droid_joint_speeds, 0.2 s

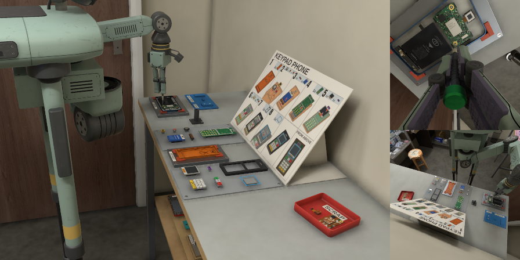R joints -105 111 72 110 64 99 33, 525 297 936, 0 0 -100, -68 -73 0, 6. Torso joints 558. Base. Camera 26 -1025 1420, 40 81 -42, 90 -43 3

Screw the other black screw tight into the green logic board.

[-0.02, 0.02, -0.02, 0.05, -0.04, -0.02, -2.25, 1.00, -0.006, 0.000, 0.000, 0.00]
